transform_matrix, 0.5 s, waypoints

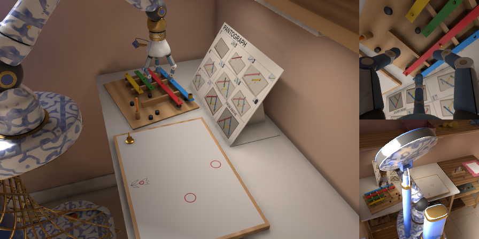R 538 188 117, -1 -1 -100, 91 41 -1, 67, tips 0 -48 147, 33 19 147, -33 19 147. Base. Camera 304 -838 705, 23 76 -61, 95 -30 -2
matrix: -0.408 0.913 -0.012 0.538 0.913 0.408 -0.006 0.188 -0.001 -0.014 -1.000 0.117; gripper: 0.067; thumb: 0.000 -0.048 0.147; index: 0.033 0.019 0.147; middle: -0.033 0.019 0.147
base: 0.000 0.000 0.000

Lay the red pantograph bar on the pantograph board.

matrix: -0.180 0.984 -0.005 0.570 0.984 0.180 -0.001 0.229 0.000 -0.005 -1.000 0.078; gripper: 0.042; thumb: 0.000 -0.033 0.145; index: 0.019 0.011 0.144; middle: -0.020 0.011 0.144
